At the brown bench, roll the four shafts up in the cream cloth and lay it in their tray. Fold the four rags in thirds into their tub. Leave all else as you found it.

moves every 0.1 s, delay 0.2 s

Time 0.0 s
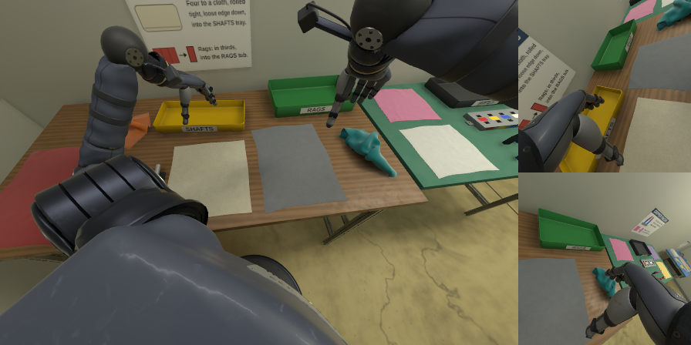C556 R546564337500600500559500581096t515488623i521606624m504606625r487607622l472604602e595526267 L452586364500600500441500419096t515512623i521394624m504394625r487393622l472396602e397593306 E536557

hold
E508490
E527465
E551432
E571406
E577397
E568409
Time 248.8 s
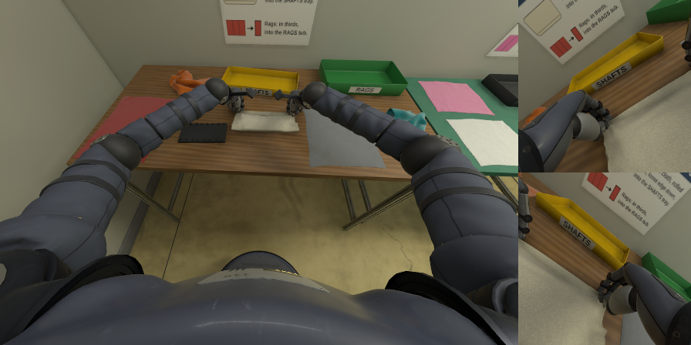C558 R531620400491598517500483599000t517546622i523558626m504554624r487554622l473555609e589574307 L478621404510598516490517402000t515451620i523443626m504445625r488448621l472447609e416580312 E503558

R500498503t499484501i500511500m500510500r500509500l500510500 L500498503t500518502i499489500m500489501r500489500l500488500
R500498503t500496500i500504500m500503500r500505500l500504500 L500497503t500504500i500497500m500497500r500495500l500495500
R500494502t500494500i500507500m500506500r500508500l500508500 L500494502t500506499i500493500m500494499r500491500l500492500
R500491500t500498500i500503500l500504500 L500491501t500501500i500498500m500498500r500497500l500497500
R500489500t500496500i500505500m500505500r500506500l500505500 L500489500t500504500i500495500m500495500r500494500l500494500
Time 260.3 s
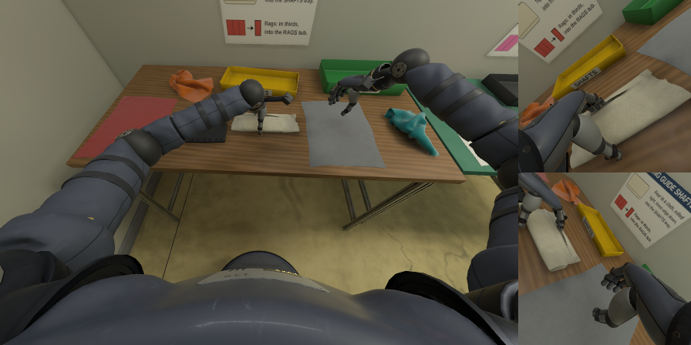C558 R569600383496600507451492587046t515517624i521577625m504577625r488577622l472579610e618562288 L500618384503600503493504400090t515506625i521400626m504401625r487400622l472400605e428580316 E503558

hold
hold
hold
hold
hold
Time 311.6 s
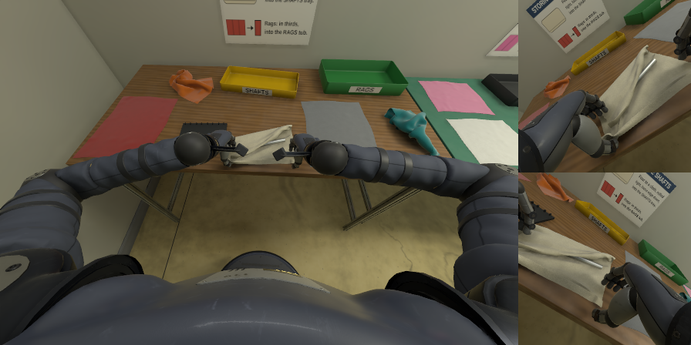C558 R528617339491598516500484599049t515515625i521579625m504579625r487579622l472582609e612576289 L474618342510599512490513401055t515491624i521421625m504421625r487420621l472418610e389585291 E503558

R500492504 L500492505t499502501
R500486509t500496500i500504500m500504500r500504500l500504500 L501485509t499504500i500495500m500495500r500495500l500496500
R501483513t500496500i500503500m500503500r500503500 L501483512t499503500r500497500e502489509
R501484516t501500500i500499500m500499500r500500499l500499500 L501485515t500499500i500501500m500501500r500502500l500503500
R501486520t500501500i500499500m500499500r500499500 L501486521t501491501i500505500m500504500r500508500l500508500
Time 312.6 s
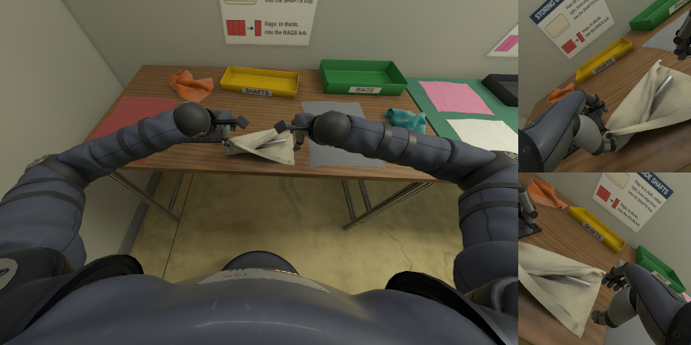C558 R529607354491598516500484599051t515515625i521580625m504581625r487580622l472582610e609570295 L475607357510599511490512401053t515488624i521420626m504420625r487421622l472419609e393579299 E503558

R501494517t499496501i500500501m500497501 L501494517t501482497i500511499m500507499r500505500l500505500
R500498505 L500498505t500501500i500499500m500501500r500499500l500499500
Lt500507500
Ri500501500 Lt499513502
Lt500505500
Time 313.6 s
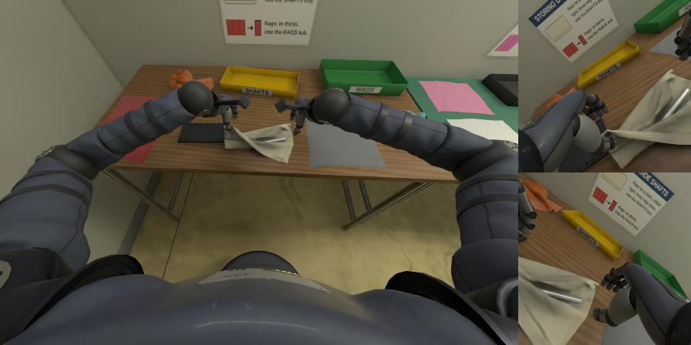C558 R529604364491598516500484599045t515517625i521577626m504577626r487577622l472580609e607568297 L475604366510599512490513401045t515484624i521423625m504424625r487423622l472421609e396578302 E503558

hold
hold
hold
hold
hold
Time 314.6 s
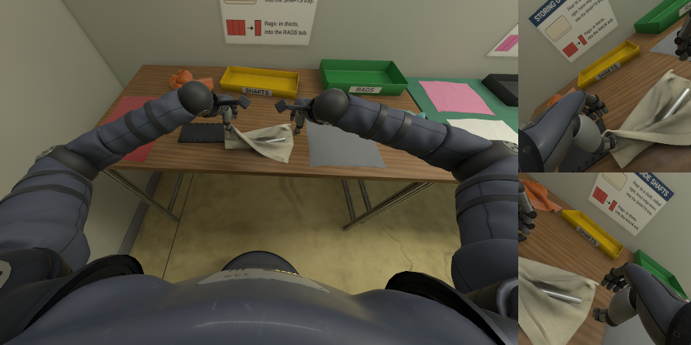C558 R529604364491598516500484599045t515517625i521577626m504577626r487577622l472580609e607568297 L475604366510599512490513401045t515484624i521423625m504424625r487423622l472421609e396578302 E503558

hold
hold
hold
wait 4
L498504494502500500500
L496508488503500500500
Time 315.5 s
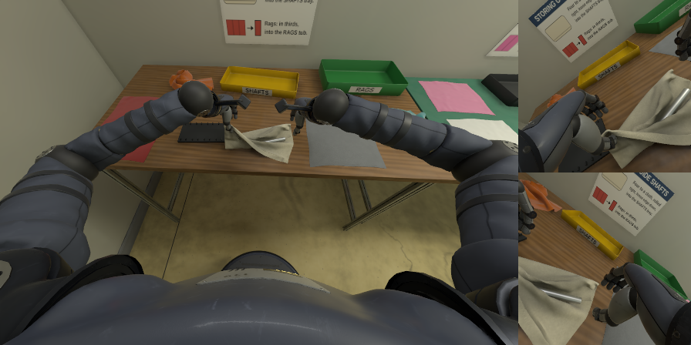C558 R529604364491598516500484599045t515517625i521577626m504577626r487577622l472580609e607568297 L475604366510599512490513401045t515484624i521423625m504424625r487423622l472421609e396578302 E503558

R500499499 L495511485503500499500
L496510485503500499500
L496510486503500500500e489503489
L496510486504500500500i500499500m500499500r500499500l500499500
L496510488504500500500
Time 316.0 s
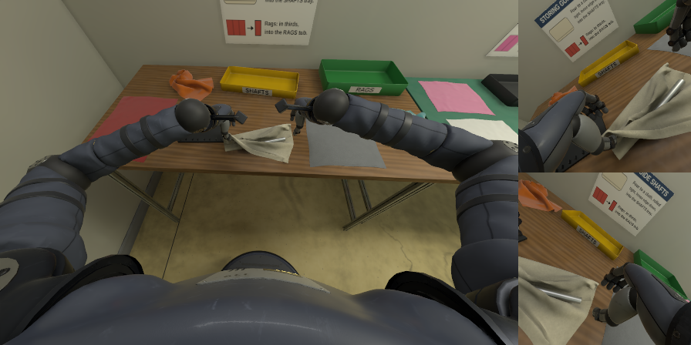C558 R529604364491598516500484599045t515517625i521577626m504577626r487577622l472580609e607568297 L473609359511598518490519402045t515484624i521423625m504424625r487423622l472421609e391581296 E503558

L497510489503500499500t500501500i500499500m500498500r500498500l500498500
R500500500 L496510490503500499500i500499500r500499500
L497510489503500500500t500502500i500498500m500498500r500498500l500498500
L497510490503500500500r500499500
L497509491502500500500t500504500i500496500m500496500r500496500l500496500
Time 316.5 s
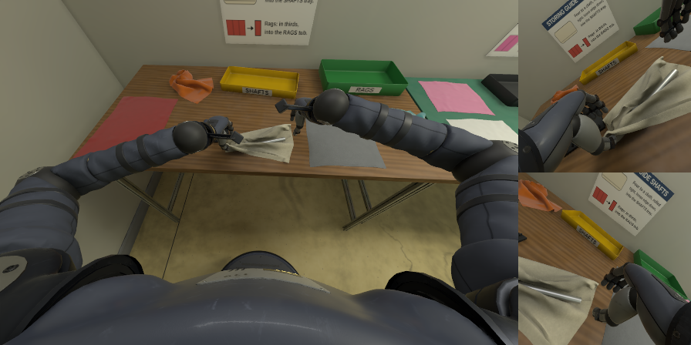C558 R529604364491598516500484599045t515517625i521577626m504577626r487577622l472580609e607568297 L471614354511596524490525404048t515485624i521422625m504421625r487421622l472419609e387584290 E503558

L498506494502500500500t500505500i500496500m500496500r500496500l501497500
L499502499502500500500t500504500l501497500
L499501502t500506500i500494500m500494500r500494500l501497500
L499501502501500500500t500503500i500497500m500497500r500497500l500496500
L500500502502500499500t500508500i500492500m500492500r500492500l500494499
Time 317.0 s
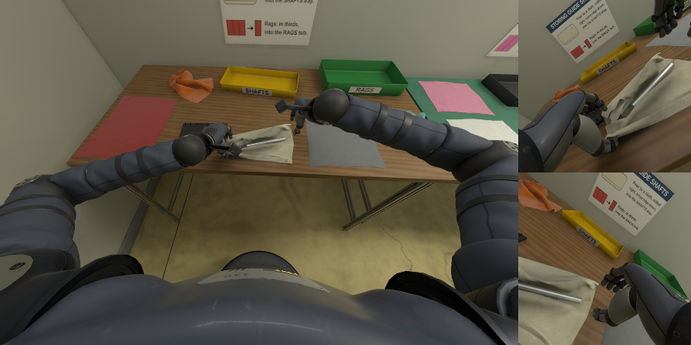C558 R529604364491598516500484599045t515517625i521577626m504577626r487577622l472580609e607568297 L470617352511595528490529405057t515489624i521417625m504417625r487417622l473415609e386585288 E503558

L500500502t500503500i500497500m500497500r500497500l500499500
L500499503501500500500t500509500i500492500m500492500r500492500l500493497
L500499503t500504500i500497500m500497500r500497500l500496499
L500498503t500509500i500492500m500491500r500491500l499492497
L500498503t500504500i500496500m500496500r500496500l500496499
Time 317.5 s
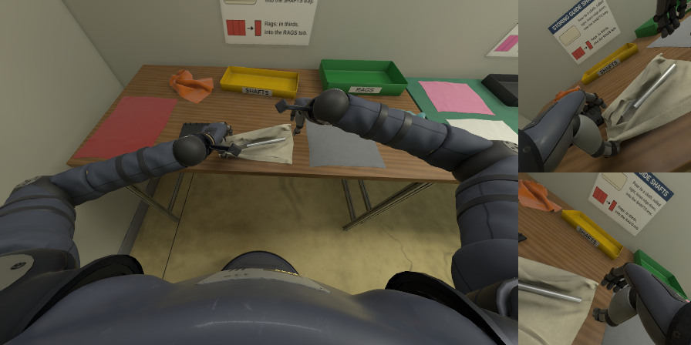C558 R529604364491598516500484599045t515517625i521577626m504577626r487577622l472580609e607568297 L470617353512595529491531405078t515500624i521407625m504407625r487406622l473406607e386586287 E503558

L500498503t500508500i500495501m500492500r500492500l500494497
L501499503t500504500i500496500m500496500r500496500l500497498
L501499504t500507499i500493499m500492500r500493500l500494497
L500499503r500495500
L500499502
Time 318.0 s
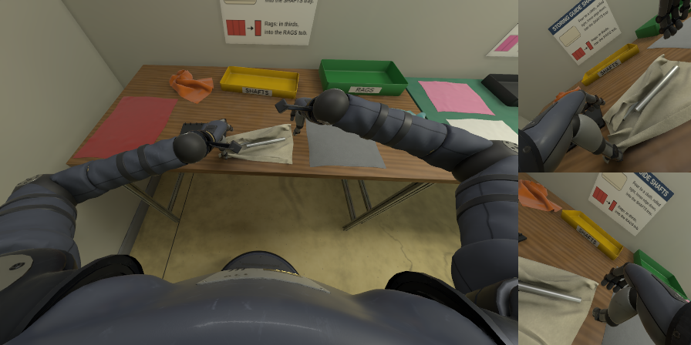C558 R529604364491598516500484599045t515517625i521577626m504577626r487577622l472580609e607568297 L470616355512595529491531405095t516508624i521399626m504398625r487397622l472399604e386585288 E503558

Lt499502499
hold
L500499499
L500497498
L500494497
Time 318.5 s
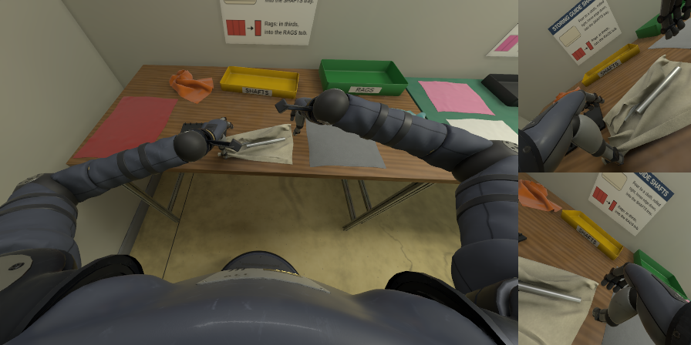C558 R529604364491598516500484599045t515517625i521577626m504577626r487577622l472580609e607568297 L470616355512595529491531405096t515512623i521395624m504394625r487393622l472395602e387585288 E503558

L500493497
L499492497
L499492497
L500493497
L500496498
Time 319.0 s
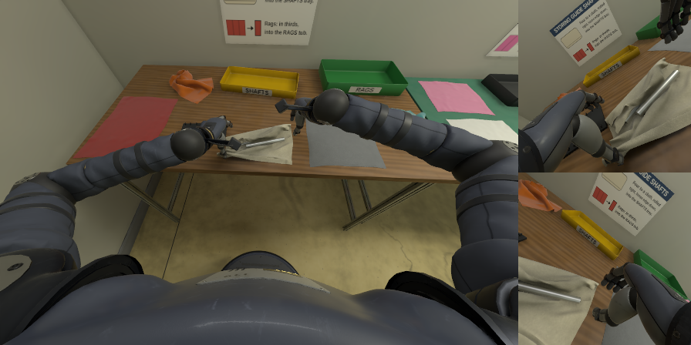C558 R529604364491598516500484599045t515517625i521577626m504577626r487577622l472580609e607568297 L470613354512595530491531405096t515512623i521395624m504394625r487393622l472395602e386584288 E503558

hold
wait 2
Lt499501499
hold
Lt500501499
Lt500500499
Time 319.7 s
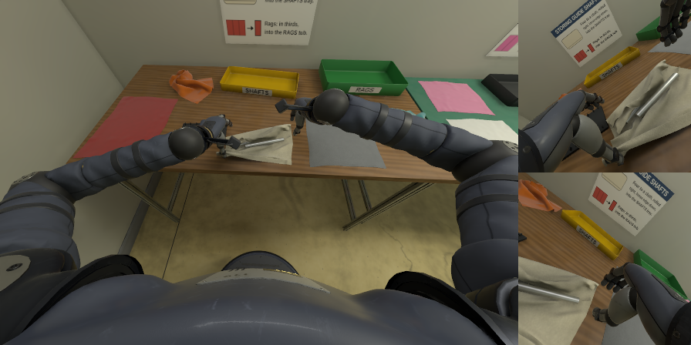C558 R529604364491598516500484599045t515517625i521577626m504577626r487577622l472580609e607568297 L470611353512595530491531405096t515511623i521395624m504394625r487393622l472395602e386584289 E503558

Lt500497501
Lt500496502
hold
Lt499498501
Lt499503500
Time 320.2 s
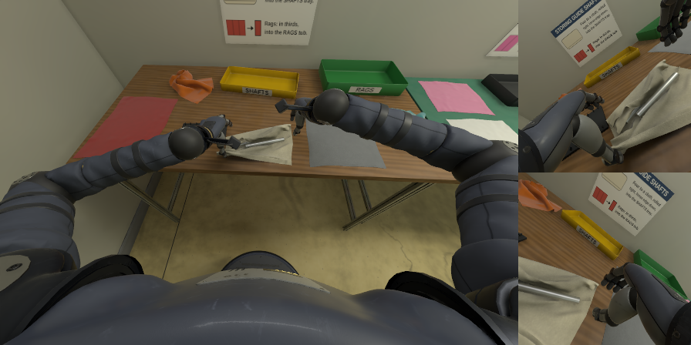C558 R529604364491598516500484599045t515517625i521577626m504577626r487577622l472580609e607568297 L470612353512595529491531405096t516509623i521395624m504394625r487393622l472395602e386584289 E503558

Lt499505499
hold
hold
hold
L501506495496500501500t499500500i500503501m500501500r500501500l500501501e501497503
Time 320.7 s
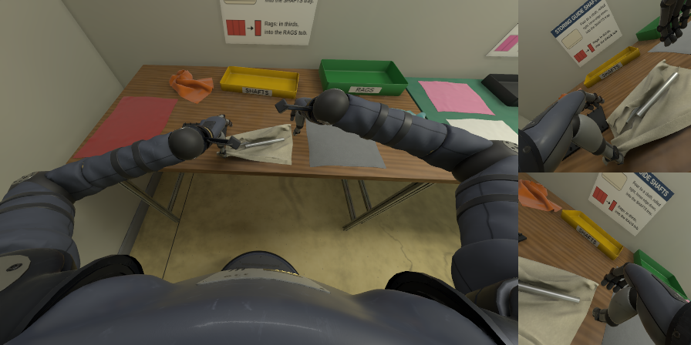C558 R529604364491598516500484599045t515517625i521577626m504577626r487577622l472580609e607568297 L470612353512595529491531405096t516511623i521395624m504394625r487393622l472395602e386584289 E503558

L502512489493500503500t499491501i500514501m500510500r500510500l500507504
L502515487492500504500t499489501i500516501m500512500r500512500l500508504
L502514488491500503500t499487500i500512500m500512500r500511500l500508504
L502511492488499502500t500489500i500511500m500512500r500511500l500508504
L501508496487500502500t500488500i500512500m500512500r500511500l500507503
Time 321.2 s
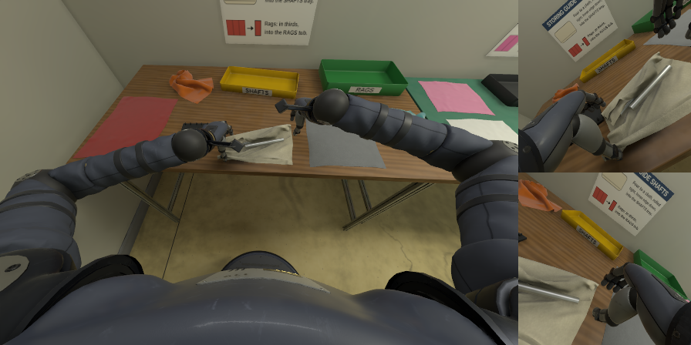C558 R529604364491598516500484599045t515517625i521577626m504577626r487577622l472580609e607568297 L471617349508598520490521403080t515502625i521409625m504404625r487404622l472403606e387584290 E503558

L502506498486500502500t500486500i500512500m500512500r500511500l500510502
L502506498486500502500t499488500i500512500m500512500r500512500l500514501
L501504500487500501500t500490500i500512500m500512500r500512500
L501503501488500501500t500491500i500512500m500512500r500512500l500510499
L500503502488500502500t500491500i500506500m500512500r500513500l500511500
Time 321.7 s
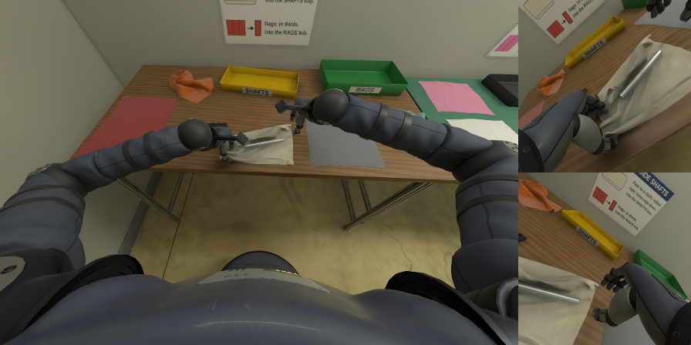C558 R529604364491598516500484599045t515517625i521577626m504577626r487577622l472580609e607568297 L472621346505600496490496401043t515483625i521427626m504423626r487421622l472420610e392583295 E503558

L500504502488500502500t500490500i500505500m500505500r500506500l500512500
L500504501492500501500t500496500m500504501r500506499l500505500
Lt500496500m500502501l500504500
Lt501490497i499505499m500502500r500508500l500506500
Lt502478492i499511496m500505498l500507500
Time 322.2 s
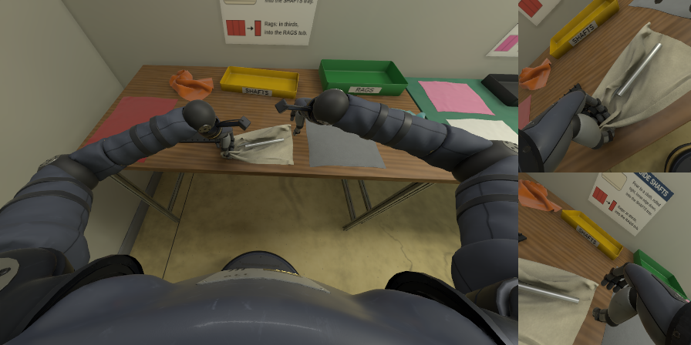C558 R529604364491598516500484599045t515517625i521577626m504577626r487577622l472580609e607568297 L472621347503598479490480403019t515471625i521438625m504437625r487435622l472433609e395582299 E503558

Lt502477491i499513496m500506498r500506500l500506500
Lt501489496i500507498m500503499
Lt500497499i500504499m500500501
L499501499t500499500i500502499
L499501498499500500500t499504501i500498500m500497501r500497500l500497500
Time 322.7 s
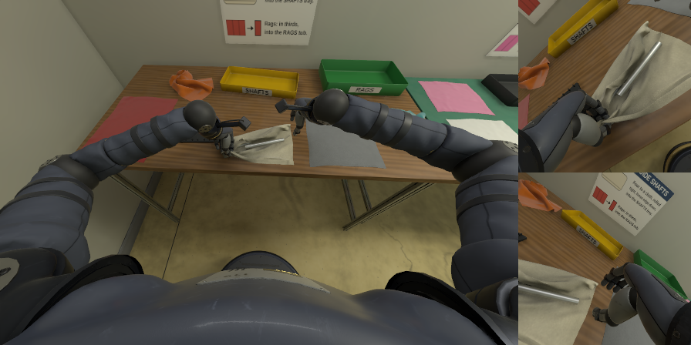C558 R529604364491598516500484599045t515517625i521577626m504577626r487577622l472580609e607568297 L472622346503598479490479403000t516458621i521444624m504442623r487443622l472441609e395582299 E503558

L499501497498500500500t499512503i500491501m500492502r500491500l500493500
L499500496498500500500t499516504i500488502m500490502r500488500l500493500
L499500496i500489502m500491502l500492500
L499501497499500500500t500510501i500487501m500488502r500492500l501491500
L499502497498500500500t500505500r500496500
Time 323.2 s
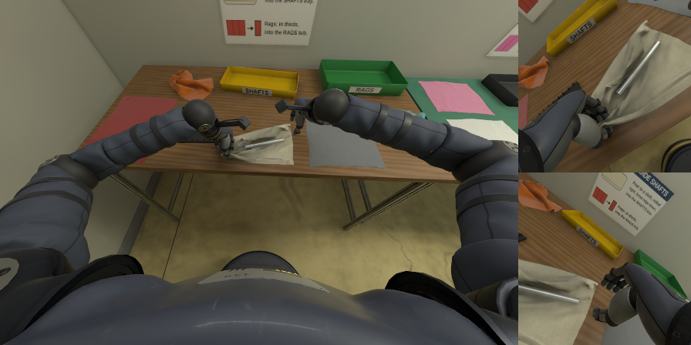C558 R529604364491598516500484599045t515517625i521577626m504577626r487577622l472580609e607568297 L472621345503597477490477403015t515468624i521438624m504438624r487436621l472436609e395582299 E503558

L499502497t500506499i501486500m500487501r500494500l500492500
L499502497r500497500l500496500
L499502497499500501500t500507500i501486500m500486501r500494500l500494500
L499503497498500501500t500507500i500487500m500487501r500495500l500495500
L500503497t500509501i500487500m500487501r500494500l500494500
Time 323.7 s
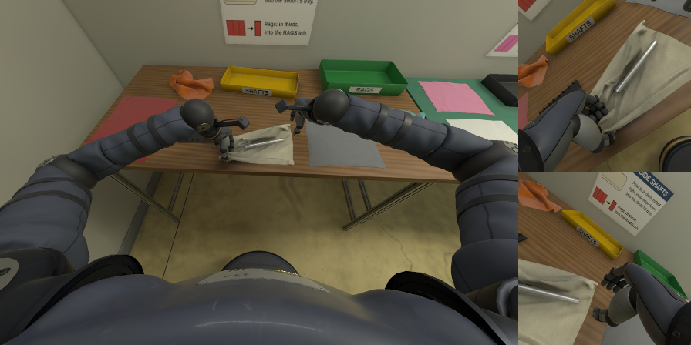C558 R529604364491598516500484599045t515517625i521577626m504577626r487577622l472580609e607568297 L471620344503597476490476403040t515479624i521424625m504425624r487426622l472424610e394582299 E503558

L500503497t499508500m500489501
hold
Li500495500
Lt499496500i500500501m500497501r500502500l500502500
L499505500t500486499i500507501m500502501
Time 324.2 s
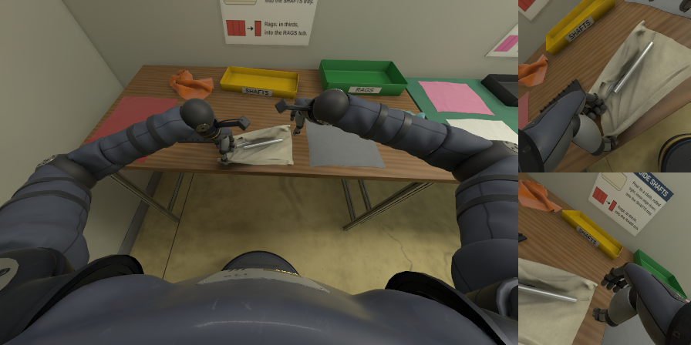C558 R529604364491598516500484599045t515517625i521577626m504577626r487577622l472580609e607568297 L471620342502597475490475404058t516488624i521415625m504415624r487419622l472417610e394582299 E503558

Lt501477496i500512500m500506500
Lt501477495i500514499m500507500
Lt501487497i500510499m500507500r500504500l500504500
Lt500498500r500507500l500507500
Lt499504502i500501500m500503501r500508500l500508500
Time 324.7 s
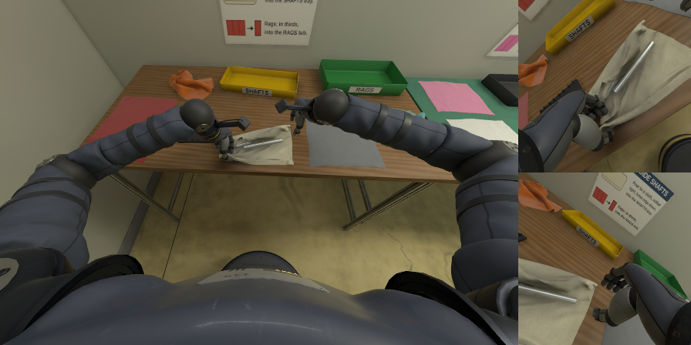C558 R529604364491598516500484599045t515517625i521577626m504577626r487577622l472580609e607568297 L471620342502597475490475404028t516467621i521426625m504422624r487421622l472419610e394582298 E503558

Lt499506503r500506500l500506500
Lt499506502i500499500
Lr500503500l500502500
Lt500503501i500499501l500502500
Lt500503501i500499501
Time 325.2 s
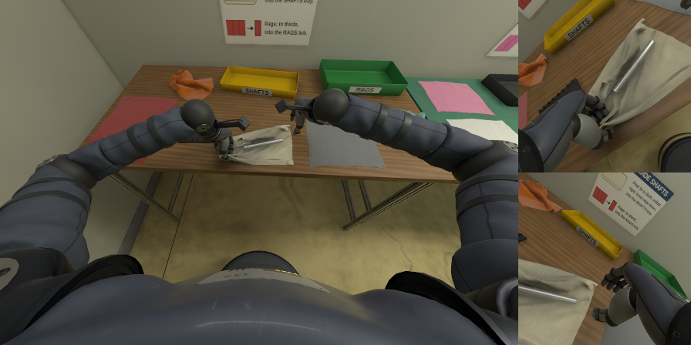C558 R529604364491598516500484599045t515517625i521577626m504577626r487577622l472580609e607568297 L471620342502597474490474404025t515469623i521430625m505428624r487430622l472429610e394582298 E503558

Lt500503501i500498501r501500500l500500499
L500501499t500507501i500494500m499496501r500494500l500494500
L500500498t500509500i500495500r500492500l500492500
L499500498499500500500t500518500i500486500m500488501r500488500l500484500
L499500497t500508500i500496500m500496501r500495500l500495500
L499501497t499513500i500488500m500488501r500489500l500491499
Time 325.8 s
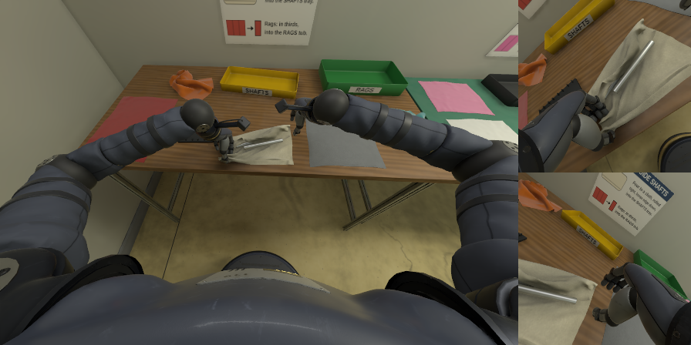C558 R529604364491598516500484599045t515517625i521577626m504577626r487577622l472580609e607568297 L471620342502596474490474404038t515478624i521426625m504425625r487426622l472423610e394582299 E503558

L499501497t499507500i500494500m500494501r500495500l500498500
L499501496t499516499i500487500m500484500r500488500l500491499
L499501496499500500500t499509499i500494500m500491500r500497500l500497500
L499501496t498517499i500486500m500483500r500491500l500493498e498497500
L499502497t498517499i500486499m500484500r500493500l500494498
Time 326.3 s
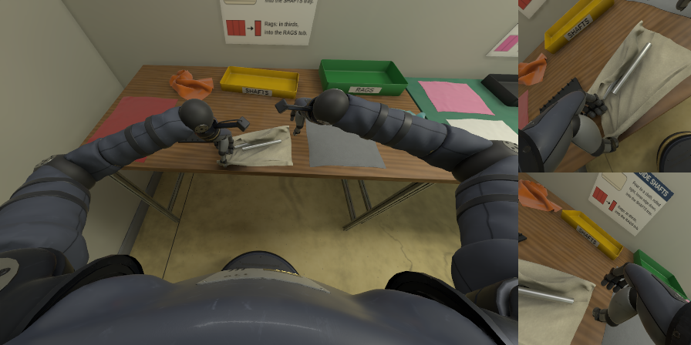C558 R529604364491598516500484599045t515517625i521577626m504577626r487577622l472580609e607568297 L471619340502596474490474404063t516492624i521414625m504414625r487412622l472410609e394581298 E503558

Lt498517498i500486498m500484499
Lt498513497i501490498
Lt500502500i501495499m499490500
Lt501493502i500504501
Lt501491502i500507501m499494501
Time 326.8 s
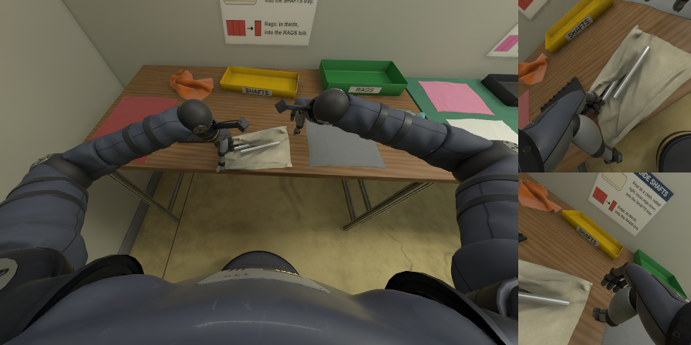C558 R529604364491598516500484599045t515517625i521577626m504577626r487577622l472580609e607568297 L471619339502597474490474404096t514511622i521397624m504401624r487404622l472405607e393580299 E503558

Li500507501m499494501
Lm499495501
Lm499495501
Lm499496501
hold
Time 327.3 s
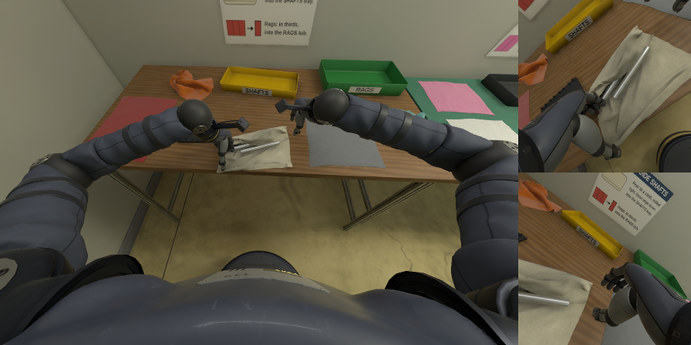C558 R529604364491598516500484599045t515517625i521577626m504577626r487577622l472580609e607568297 L471618339502597474490475404084t515502624i521404625m504402625r487404622l472405607e393580299 E503558

L499504500m500497501
L499501500
L499498500m500497501
R500501501 L499494502m499498501
R500500502t500501500i500499500r500499500l500499500 L500491506t500496500i500505500m500502500r500503500l500503501
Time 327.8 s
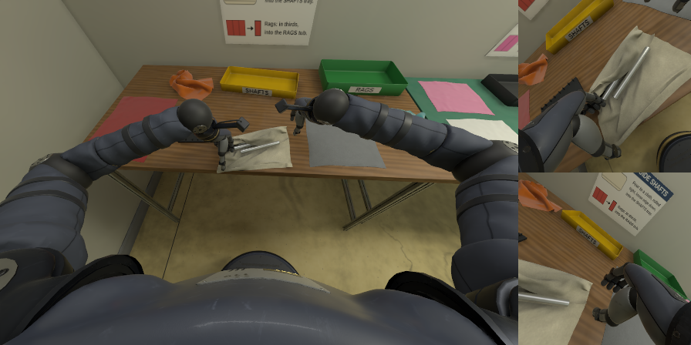C558 R529604364491598516500484599045t515517625i521577626m504577626r487577622l472580609e607568297 L471618339502596474490474404084t515502624i521405625m504401625r487404622l472405607e393580298 E503558

R499501503 L500487511503498499500i500506500m500510500r500504500
R499501504i500498500m500499500r500499500l500498500 L500486515507497498500t500492500i500506500m500510499r500508500l500506502
R498502504 L500485519509496498500t500496500i500506500m500511499r500504500l500504500
R498501505t500502500r500499500 L501486523509496498500t500493500i500506500m500512500r500507500l500503500
R498501506497498500500t500501500m500499500 L501487526511498498500t500491500i500506500m500506500l499500499
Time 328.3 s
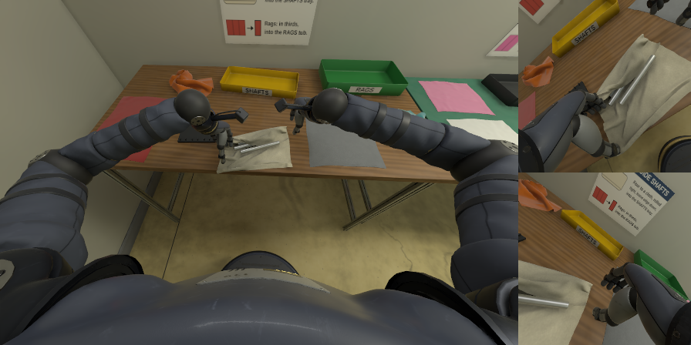C558 R529604365491598516500484599043t515518625i521576626m504576626r488576622l472578609e606568298 L471612345505598479492480402070t515496625i521411625m504409625r487410622l473413610e394578300 E503558

R497501507495497500500i500499500m500499500r500499500l500499500 L501489527513499498500t500489500i500509500m500507500r500508500l499502499
R496501507494497500500m500499500 L501490528514500498500t500490500i500505500m500505500r500511500l499504498
R495501506494497500500 L502492527513500498500t500497500i500505500m500505500r500505500
R497500504 L501496517509500499500t500497500i500504500m500505500r500505500l499500499
R499500502499499500500 Lt500497500i500503500m500501500l500502500
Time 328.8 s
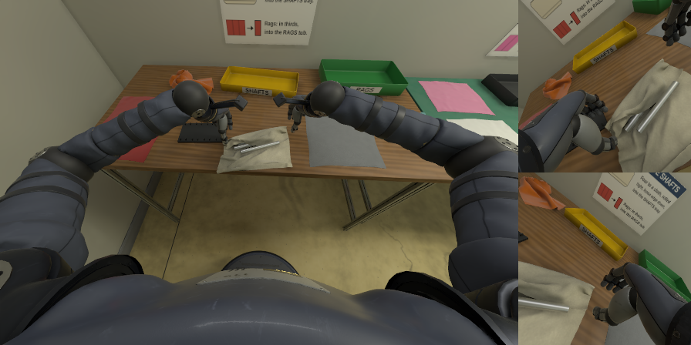C558 R527605368491599508496491600041t515519625i521574626m504575626r488575622l472577609e603567300 L472606360508600501495501400046t515483625i521421625m504422625r487422622l473421610e395578301 E503558

L500500500t501486497i500508499m500504499l500502500
Lt500497499i500502500m500502500
Lt500503500m500501500
hold
R500504499t500503499i500497499m500499499r500496500l500497500 L500503497t500501501i500501500r500504500l500504500
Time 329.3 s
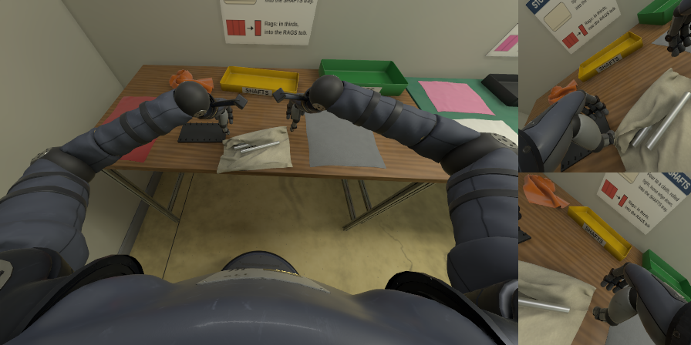C558 R527605369491599506495493600041t515519625i521574626m504575626r488575622l472577609e603567301 L472605363509599506495507400033t515475623i521428625m504426625r487425622l473423609e395578301 E503558

R498510499t501509498i500495499m500498499 L498509491t500493500i500503500m500502500
R496514499t500505500i500494500m500495500r500495500l500496500 L497513487t500496500i500505500m500505500r500506500l500505500e492503492
R495516499t500503500r500496500l500496500 L497514486t500496500i500504500r500505500l500504500e492502492
R496516499t500501501i500496501m500496501r500495500l500495500 L497515486t500497500i500505500m500505500r500506500l500505500
R497516500t500503500i500496500m500495500r500495500l500495500 L497515486i500505500m500505500r500505500l500505500
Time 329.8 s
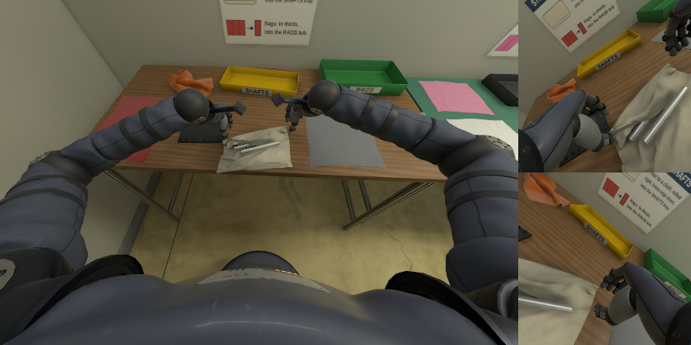C558 R526609369491599506495493600031t515525624i521570625m504572625r488571622l472574609e602569301 L471609360509599506495507400032t515475624i521430625m504428625r487429622l473427609e393579299 E503558

R497514500t500504500m500495500 L498513489t500496500i500505500m500505500l500504500
R498512500t500502499i500497499m500499499 L499512495t499500500i500501500m501500500
R499511499t500506499i500496499m500499500 L499511499t500495499i500502500m500501500r500504500l500504500
R500511500t500501500i500499500e500502499 L500511500t500498500i500501500m500502500r500501500l500501500
R500508500t500506499i500497499m500497500 L500508500501500500500t500496499i500502499m500502499r500504500l500504500
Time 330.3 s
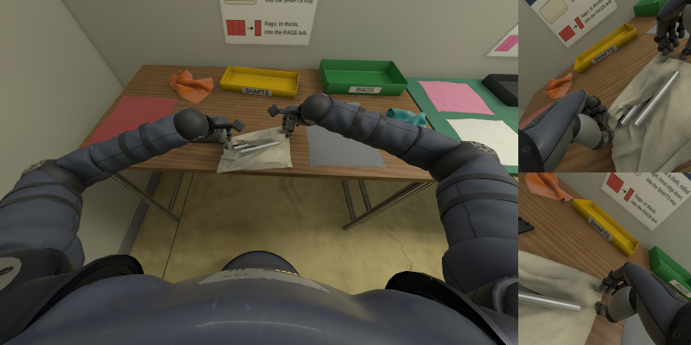C558 R524617368491599506495493600022t515528624i521564625m504566625r488565622l472568609e601573300 L470617354509599506495507400022t515472624i521436625m504434625r487436622l472434609e390582294 E503558

Rt501510497i500495498m500496498 Lt501491498i500505499m500503499r500503500l500503500
Rt500498501i500502501m500499500 Lt500499500i500501500m500501500
Lt500495499i500503500m500501500r500502500l500502500
Rt499493502i500505501 Lt499505502i500497501m500499501r500496500l500496500
Ll500495500
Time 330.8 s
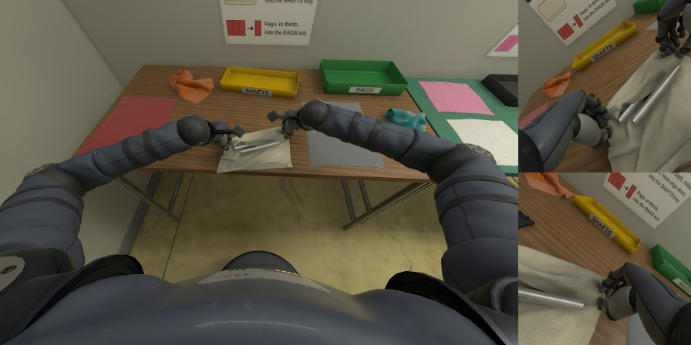C558 R524620368491599506495493600010t516536622i521560624m504563624r488565622l472568609e601574300 L470620354509599507495508400011t516464623i521440625m504437624r487440622l472439609e390583294 E503558

hold
R500499500 L500499500t500502500
Li500499500
hold
hold
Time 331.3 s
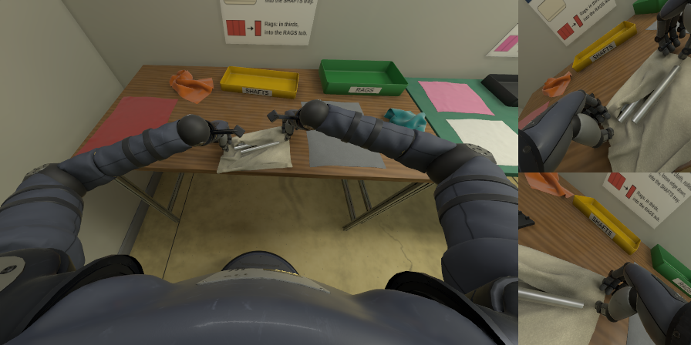C558 R524620368491599506495493600020t515529624i521565625m504564625r488565622l472568609e601574300 L470619354509599507495508400017t515469624i521438625m504436625r487437622l472434609e390583294 E503558

hold
hold
hold
hold
R499501500 L501501500
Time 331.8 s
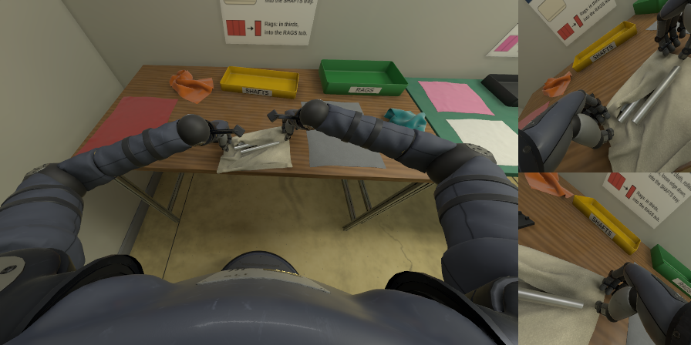C558 R524620368491599506495493600020t515529624i521565625m504564625r488565622l472568609e601574300 L470619354509599507495508400018t515469624i521437625m504436625r487437622l472434609e390583294 E503558

R498503501 L501503500
R497504502 L500504500
R497504502 L500504500
R498504501 L500504500
R499504500t500502500i500498500m500499500r500498500l501498500 L500504500t500499500r500503500l500503500
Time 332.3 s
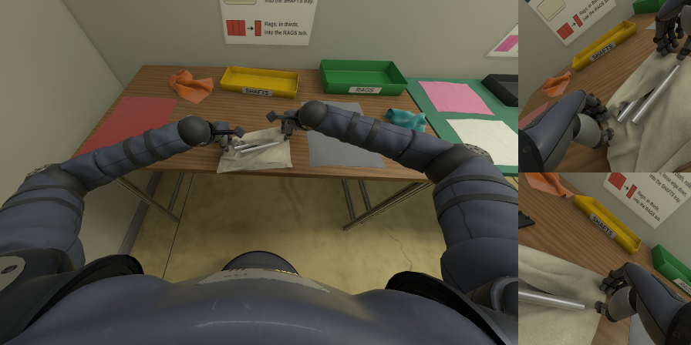C558 R523621369491599506495493600020t515529624i521565625m504564625r488565622l472568609e600574301 L470620354509599507495508400018t515469624i521437625m504436625r487437622l472434609e390584293 E503558

R500504501t501506499r500495500l501494500 Lt501493498i500503499m500502499r500506500l500506500
R500504502501500500500t501512497i500495499m500497499r500495500 Lt501488497i500506498m500503499
Rt502515495i500493498m500496498r500496500l500495500 L500501500501500500500t502485496i500508498m500504499
R500503502501500500500m500496499 Lt501490497m500503499
R500502501502500500500r500498500 L500500499501500500500t501494498m500503499r500501500l500502500
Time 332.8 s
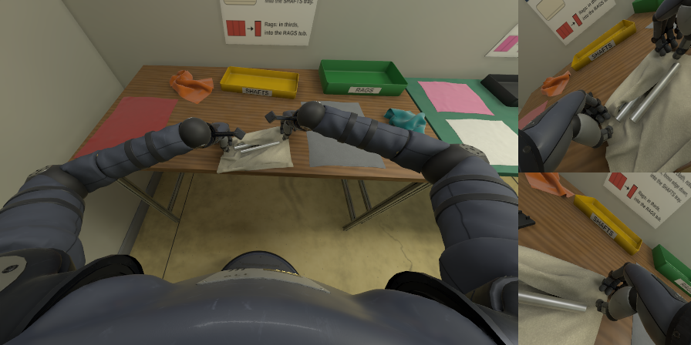C558 R523622370491599507495492600009t516537622i521561625m504562624r488560622l473562610e599575301 L470622354509599508495508400006t516461622i521441624m504438624r487442622l472440609e390584293 E503558

R500501501t500503500 L500500499502500500500t500496499i499503500m500503500r500502500
R500501501502500500500m500499500l500499500 Lt500497499i499503499l500502500
R500501502502500500500t500502500i500498500r500499500 L500501500502500500500t500497499i500504499m500502500r500502500l500502500
R500501502502500500500t500503499i500497499m500499500r500498500l500498500 L500501500502500500500t501496499i500505499m500502500r500502500l500502500
R500501502502500500500m500499500 L500500500502500500500t501496499
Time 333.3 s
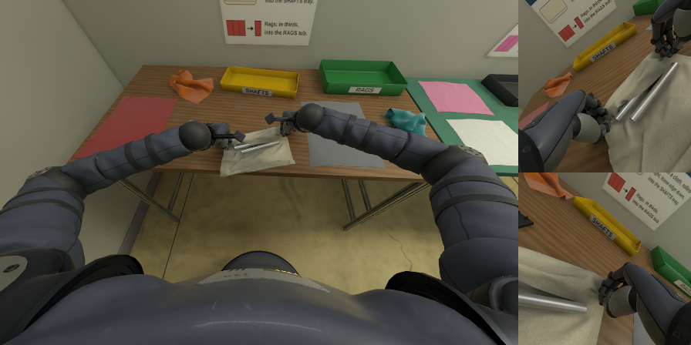C558 R522622371491599510495489599000t516545620i521557623m504558623r488558622l473560610e599576301 L470622354509599510495511401000t516454620i520445624m504443624r487444622l472442609e390585292 E503558

R500501501503500500500t500503499m500499500l500498500 L499500500503500499500m500502500r500502500l500502500
R500501501504500500500m500499500r500499500 L500500500503500499500t501494498i500506498
L500500500502500500500m500502500r500502500l500502500
Rt500503499i500498500m500499500
Li499506498
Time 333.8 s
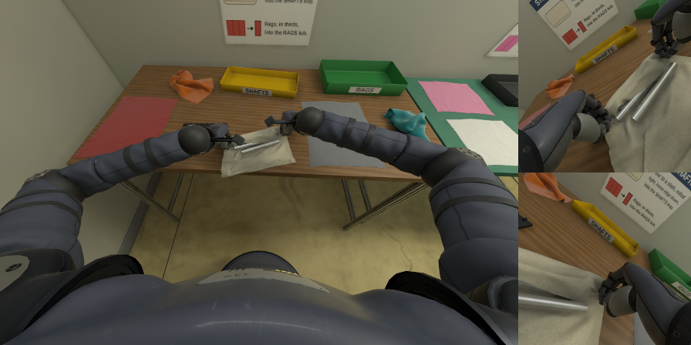C558 R522622372491598516494484599000t516546620i521556623m504557623r488556622l472557610e600577300 L470622354510598515495516401000t515454621i521445625m504445624r487447622l472445609e389586291 E503558

Rt500504499i500497500m500499500 Lt501494498m500501499
Rm500498500r500499500l500499500 Ll501501500
Li500506498r500501500
Rt500504499i499496499m500498500r500498500 Lm500501500
Rl500499500
